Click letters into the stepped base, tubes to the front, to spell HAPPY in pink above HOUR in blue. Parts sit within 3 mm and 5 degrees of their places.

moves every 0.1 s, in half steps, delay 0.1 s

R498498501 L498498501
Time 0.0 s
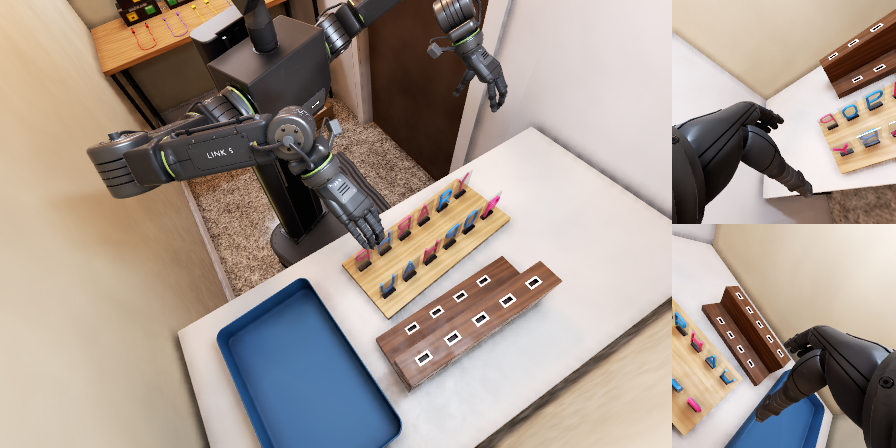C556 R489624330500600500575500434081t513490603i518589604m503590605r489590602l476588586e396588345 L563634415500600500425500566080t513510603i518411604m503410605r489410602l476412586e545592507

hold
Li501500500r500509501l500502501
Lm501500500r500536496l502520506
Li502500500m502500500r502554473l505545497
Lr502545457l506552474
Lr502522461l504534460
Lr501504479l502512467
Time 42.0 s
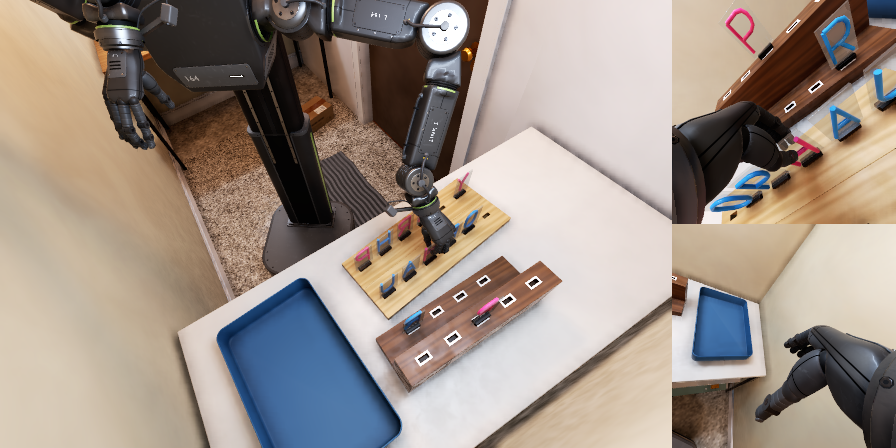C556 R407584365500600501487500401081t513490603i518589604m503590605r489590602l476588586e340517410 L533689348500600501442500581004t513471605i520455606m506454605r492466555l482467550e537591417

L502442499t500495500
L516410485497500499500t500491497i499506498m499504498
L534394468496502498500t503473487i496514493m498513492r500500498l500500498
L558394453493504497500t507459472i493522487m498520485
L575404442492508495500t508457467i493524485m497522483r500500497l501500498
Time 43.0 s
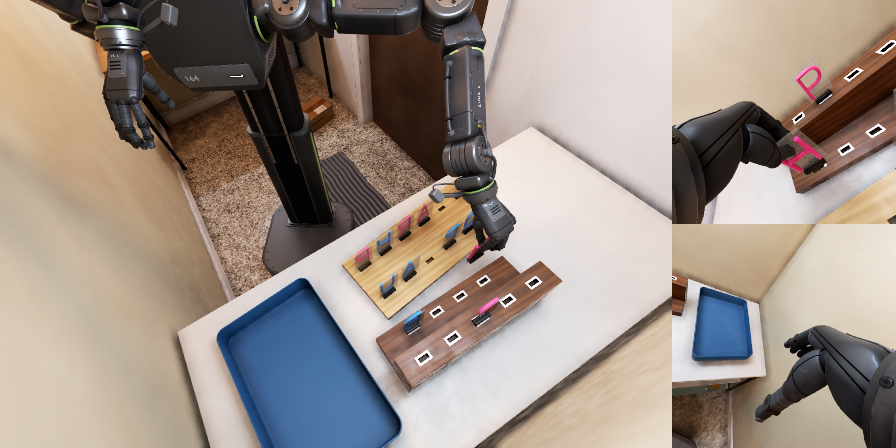C556 R407584365500600500487500401081t513490603i518589604m503590605r489590602l476588586e340517410 L558658329504600494448508585000t513467604i520457606m505457605r492466551l483467546e538583420

L612456438491508494500r500500498l500500498
L605468445
L590478452495502496500
L557490470r499499499l500499499
hold
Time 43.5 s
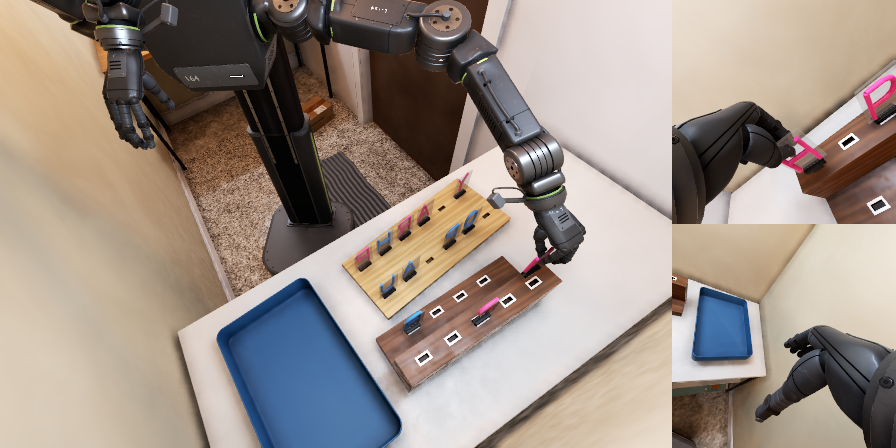C556 R407584364500600500487500401081t513490603i518589604m503590605r489590602l476588586e339517410 L580651317506599489451512586000t513467604i520457606m505457605r492466548l482467544e534591407

hold
hold
Lr500499499l500499500
hold
hold
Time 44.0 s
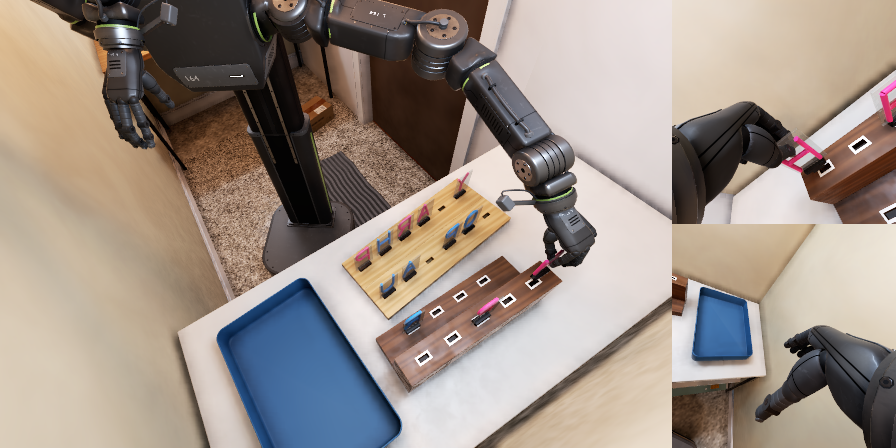C556 R407584365500600500487500401081t513490603i518589604m503590605r489590602l476588586e339517410 L580651317506599489451513586000t513467604i520457606m505457605r491465548l482465543e533591406

hold
hold
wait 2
L498510504497500502500
L497522502492498503500
L497526502
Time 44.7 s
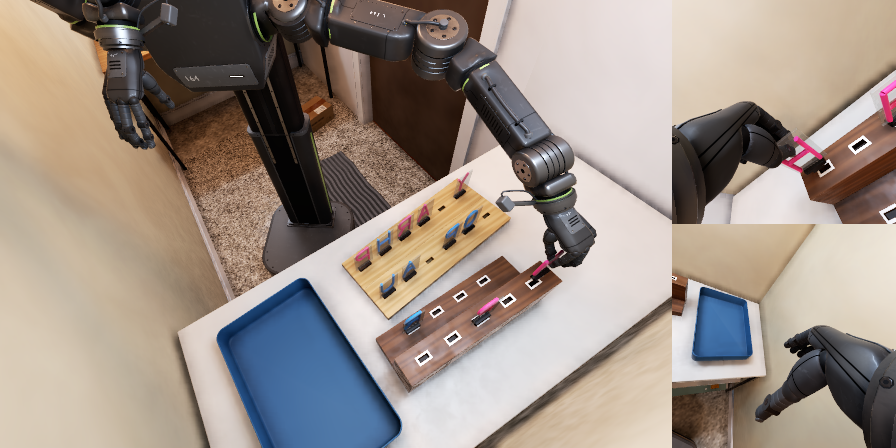C556 R407584365500600500487500401081t513490603i518589604m503590605r489590602l476588586e339517410 L580653317506599488451514586000t513467604i520457606m505457605r491464547l482465543e533592406

L497520502
L498512504
L498508504
L498506504
L497506502
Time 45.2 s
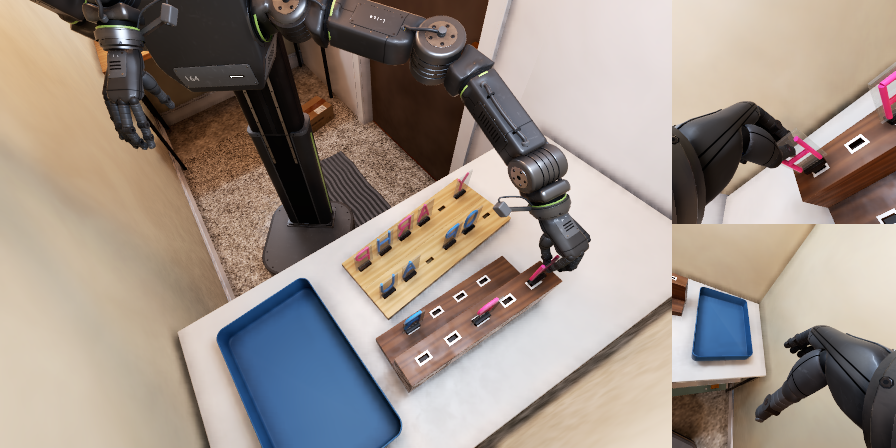C556 R407584365500600500487500401081t513490603i518589604m503590605r489590602l476588586e339517410 L580657317505599486450515585000t513467604i520457606m505457605r491464547l482465543e532594406

L497504502
hold
hold
hold
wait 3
L496494505
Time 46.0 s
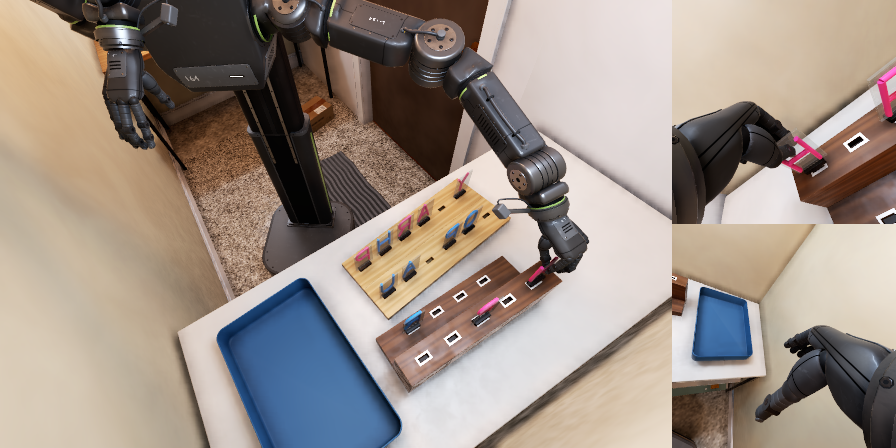C556 R407584365500600500487500401081t513490603i518589604m503590605r489590602l476588586e339517410 L580658317505599486450515585000t513467604i520457606m505457605r491464547l482465543e532595405

hold
hold
hold
L498514504
L498530504
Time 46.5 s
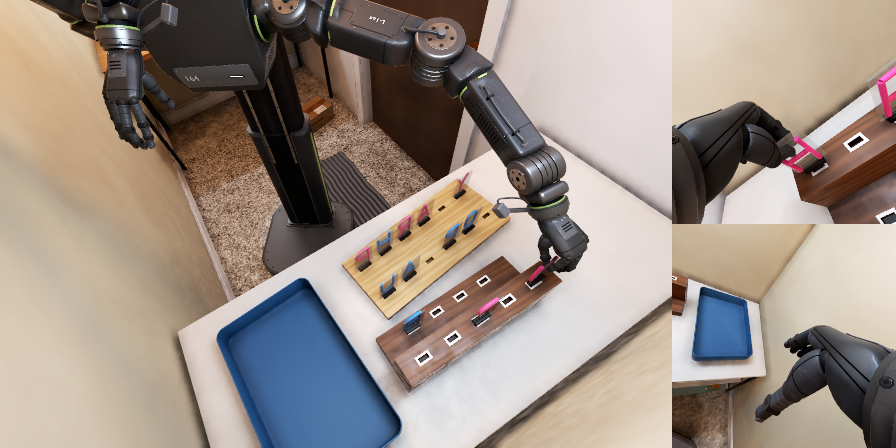C556 R407584365500600500487500401081t513490603i518589604m503590605r489590602l476588586e339517410 L580659317505599486450515585000t513467604i520457606m505457605r491464547l482465543e532595405

L497538502
L498534504
Lt507459469m497524482r500499499l500500499
Lt508459468i492526484m497524483
L498518501e497500492
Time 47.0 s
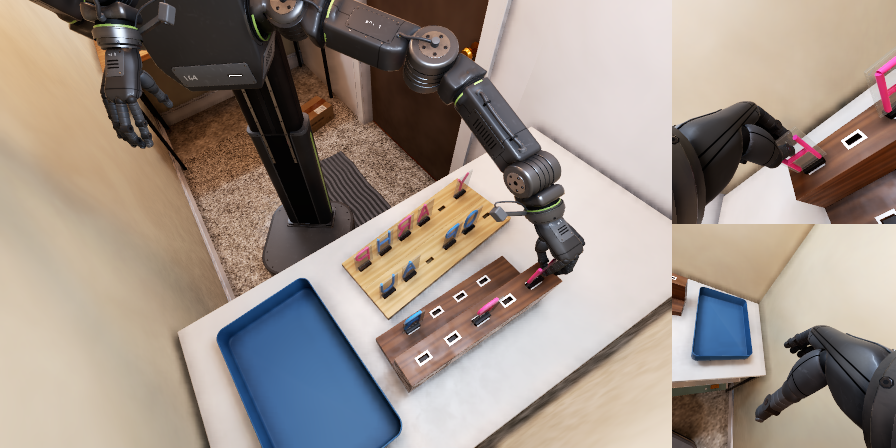C556 R406584365500600500487500401081t513490603i518589604m503590605r489590602l476588586e340517409 L580661317506599484450516585000t513465603i520456606m505456605r492464547l482465543e530598403

L497506502
L497498502
L498490504
L498490504
hold
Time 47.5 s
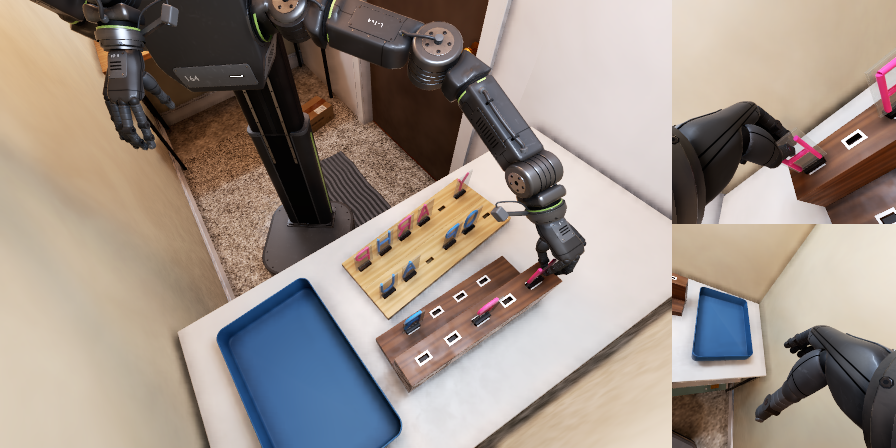C556 R407584364500600501487501401081t513490603i518589604m503590605r489590602l476588586e340517410 L580660317505599486450515585000t513466603i520457606m506456605r492464547l481465542e532595404

hold
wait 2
Lt505465478i494520490m498519488
L496496505t501487495i498507497m499507497
Lt500501500i500499500m500499500
L496492505t500501500i500499500
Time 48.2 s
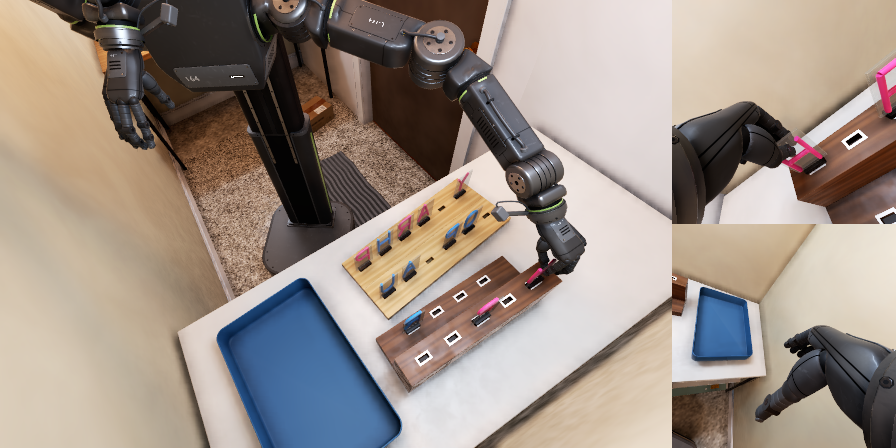C556 R407584364500600500487500401081t513490603i518589604m503590605r489590602l476588586e339517410 L580660317505599486450515585000t513468604i520456606m505455606r492464547l482465542e532595405

L498470504t500501499i500498499m500498499
L494446506t500501499i499498499m500498499
L479436530t500505500i500494499m500494499r500501501l500500501
L459446562501500502500t500512501i500488500m500489500l500501503
L441476590504498502500t500516501i500484500m500485500r500502505l501502505
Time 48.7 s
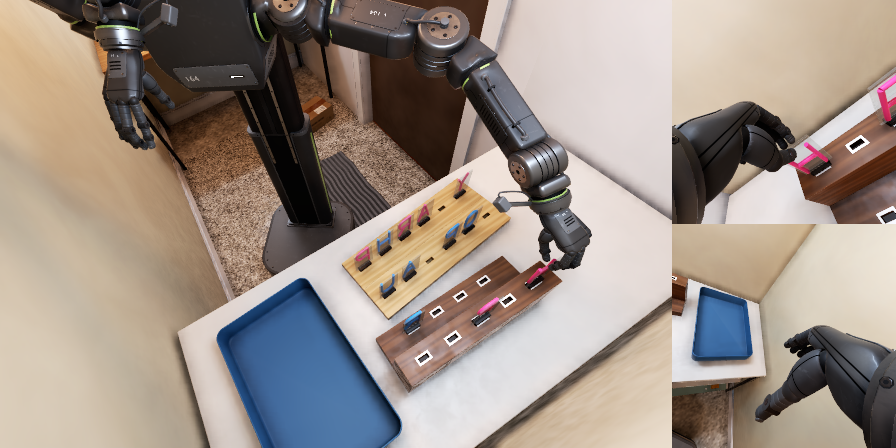C556 R407584364500600501487501401081t513490603i518589604m503590605r489590602l476588586e339517410 L577651322506599486450515585017t513476604i520446605m506446605r492465548l481466544e536588412

L428504603507496503500t500515501i500485500m500486500r500501504l500501504
L421528606508496505500t500508500l500500502
L418540605509496506500i500496500r500501504l500500501
L417548603509496506500r500501504l501500501
L418550602510494505500
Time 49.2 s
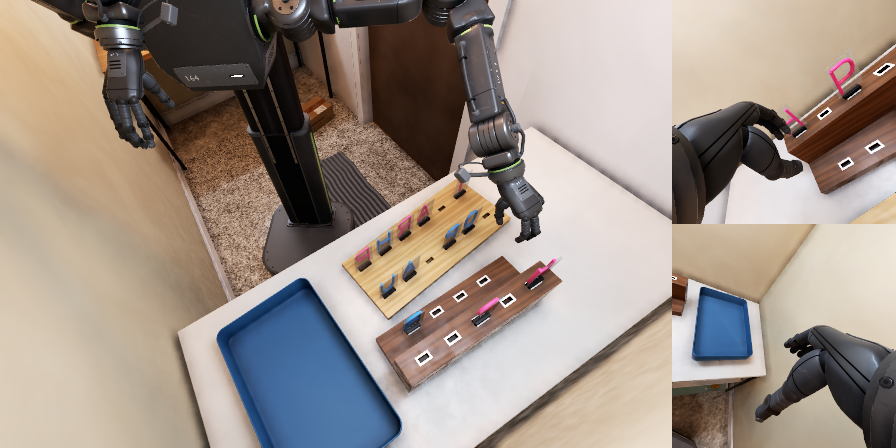C556 R407584364500600501487501401081t513490603i518589604m503590605r489590602l476588586e339517410 L561657343504600491447510584039t513487604i520434605m506435605r492467554l482467548e540576429

L418552602510494505500l500500501
L420554601510494505500l500500501
L420554601510494505500l500500501e500496533
L421556599509494506500l500500501
L421558599508496505500
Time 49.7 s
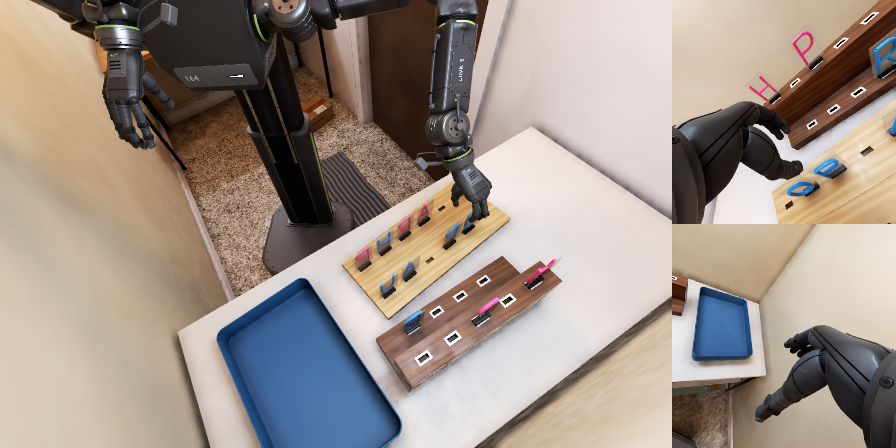C556 R407584365500600501487501401081t513490603i518589604m503590605r489590602l476588586e339518410 L545668364501600497443503582040t513487604i520434605m506435605r492467555l482467549e540572437

L422560597507496503500
L429558586l501500501
L443550570
L463534545501500502500
hold
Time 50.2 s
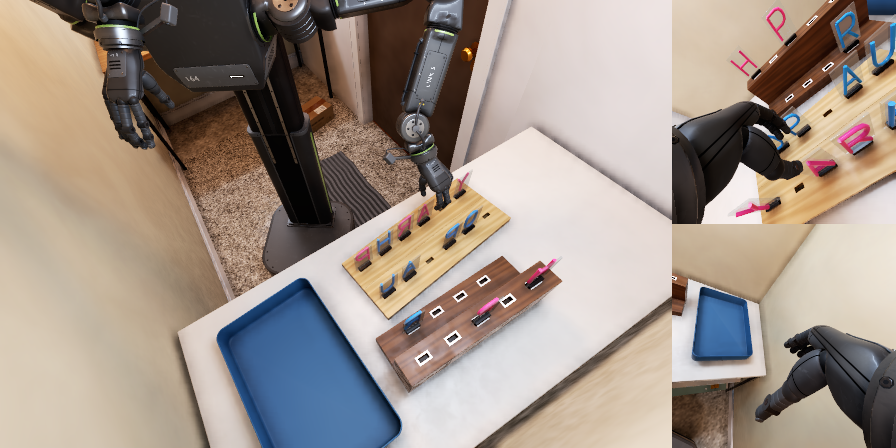C556 R407584365500600501487501401081t513490603i518589604m503590605r489590602l476588586e340518410 L533678378501600499441501581040t513487604i520434605m506435605r492467555l482467550e540575438

hold
hold
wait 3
L498500501
L500500500
hold
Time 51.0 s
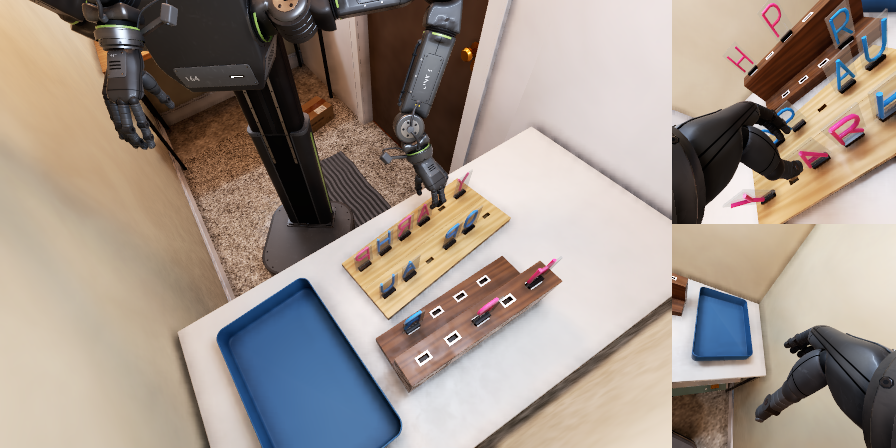C556 R407584365500600500487500401081t513490603i518589604m503590605r489590602l476588586e340518410 L533679379500600500442500581040t513487604i520434605m506435605r492467555l482467550e540575438

hold
L499500503
hold
hold
L497516502t500497500i500503500m500503500
L497534502t500495500i500505500m500505500
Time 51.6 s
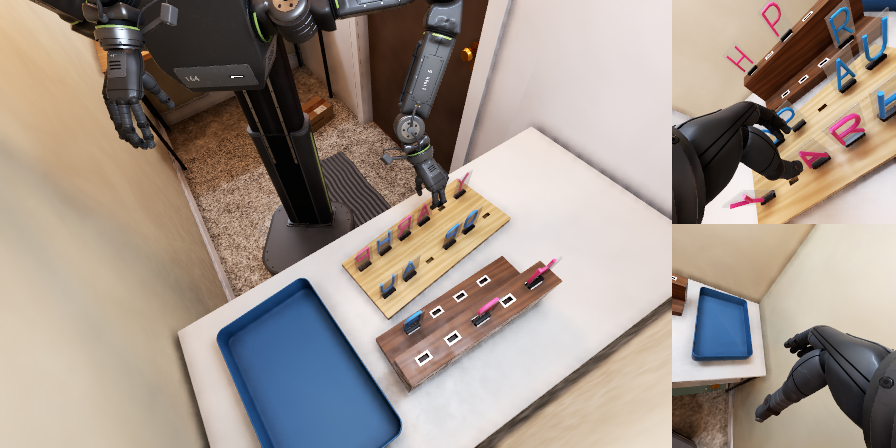C556 R407584365500600500487500401081t513490603i518589604m503590605r489590602l476588586e340518410 L533680379500600500442500581039t513486604i520435605m506435605r492467555l482467550e540575437

L498548501i500505500m500505500
L498548501t500496500i500505500m500505500
L498536501t500496500i500505500m500505500
L497522502i500505500m500505500
Lt500496500i500505500m500505500
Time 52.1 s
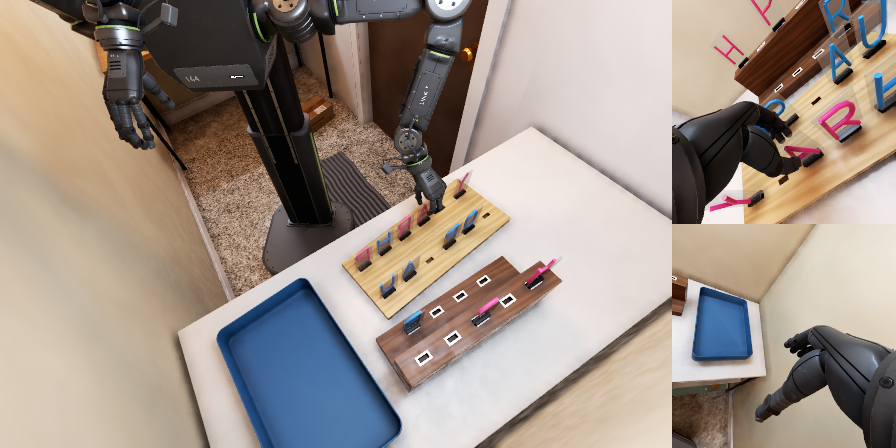C556 R407584364500600501487501401081t513490603i518589604m503590605r489590602l476588586e340518410 L533689379500600500442500581024t513480604i520443605m506443605r492467555l482467550e540581431

Lt500496500i500505500m500505500
Li500505500m500505500
Lt499496500i500506500m500505500
Lt499496500i500506500m500505500
Lt500496500i500506500m500505500
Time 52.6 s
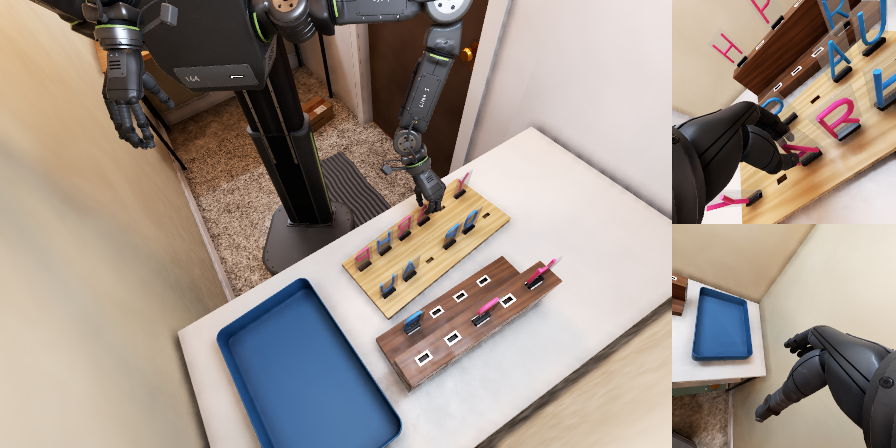C556 R407584365500600500487500401081t513490603i518589604m503590605r489590602l476588586e340518410 L533689379500600500442500581012t513475604i520451606m506451605r492467555l482467550e540581430

Lt500496500i500506500m500505500
L499494503t500496500i500506500m500506500
L499470503t501491498i499505498m499504498
L500442500t503472487i496513493m499512492r500499498l500500498
L507408486t507458473i494520488m498519486r500500497
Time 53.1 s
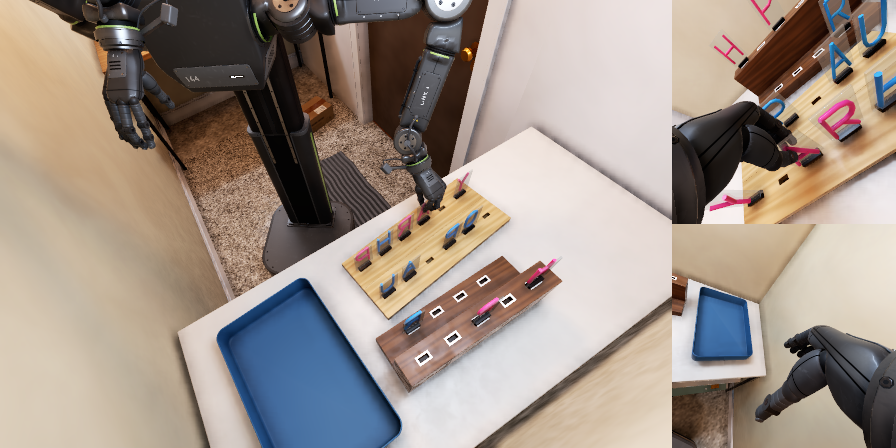C556 R407584364500600501487501401081t513490603i518589604m503590605r489590602l476588586e340518410 L533686379500600500441500581004t512472605i520456605m506455605r492466555l482467550e540579433

L516390469499502498500t508456468i494523486m497521485
L525388443496504498500t508457468i494525485m495523484r500500498l500500498
L532398425495506496500r500500498
L538414407493506497500t509458469r500500498l501500498
L542428395492506495500r500500498l501499498
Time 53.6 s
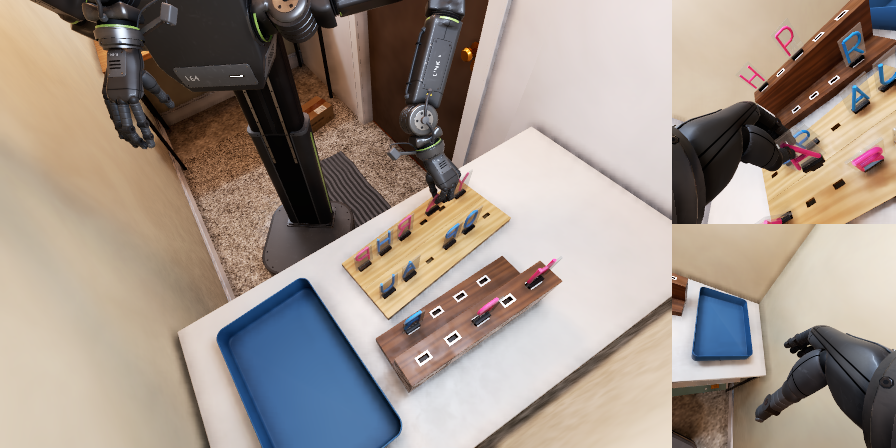C556 R406584365500600500487500401081t513490603i518589604m503590605r489590602l476588586e340518410 L539664367502600498444503583001t512469603i520455605m506454605r492466551l482467547e540570440

L542440385492506495500
L543450382492506495500m497524483r500500498l500500498
L545456381492506495500
L546462380491506494500
L548468379491506494500r500499499l500499499
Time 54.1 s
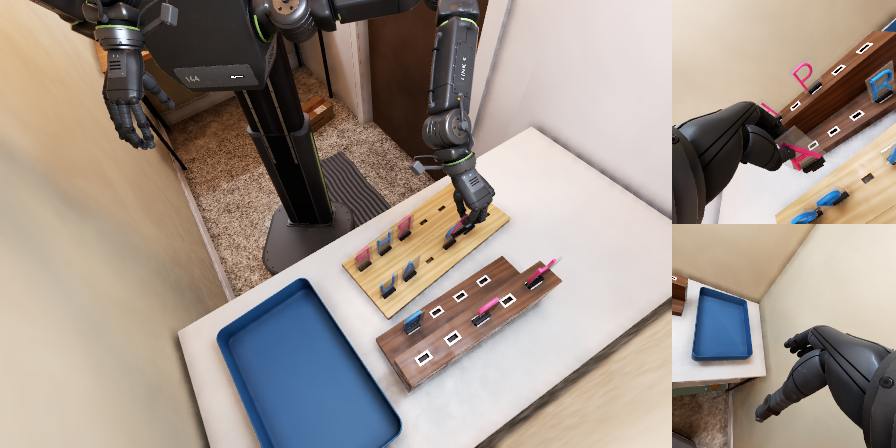C556 R407584365500600500487500401081t513490603i518589604m503590605r489590602l476588586e339518410 L550653339505600493448509585001t512469603i520455605m506454605r492467549l482467544e540575430

L550474378490506495500
L553484378
L556492381493504497500
L552500393t509459470r499499499l500499499e465558397
L547504410
